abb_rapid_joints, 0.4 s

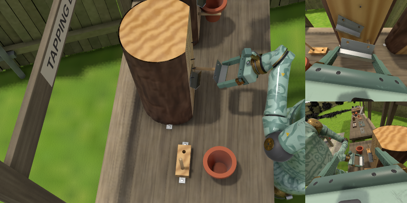R joints 70 33 -32 91 -93 105 -78, 464 -96 532, -17 91 -37, 98 20 5, 110. L joints 37 23 -76 122 22 -125 -69, 435 85 211, 85 13 -52, 4 -98 -19, 95. Torso joints 397. Base. Camera 320 789 1384, 25 -41 -88, -95 -28 -14
T_ROB_R: MoveAbsJ [70.3,33.1,-31.9,90.8,-92.9,104.8,-78.3], vmax, fine, tool0;
T_ROB_R: g_MoveTo 110.0;
T_ROB_L: MoveAbsJ [37.4,23.4,-76.1,121.7,22.3,-125.1,-68.9], vmax, fine, tool0;
T_ROB_L: g_MoveTo 95.2;
Set_torso [397.1];
Set_base [0.0,0.0,0.0];

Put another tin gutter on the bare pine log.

T_ROB_R: MoveAbsJ [70.4,33.1,-31.9,90.8,-92.9,104.8,-78.3], vmax, fine, tool0;
T_ROB_L: MoveAbsJ [41.4,17.1,-79.7,110.7,-2.8,-116.3,-45.8], vmax, fine, tool0;
T_ROB_L: g_MoveTo 85.2;
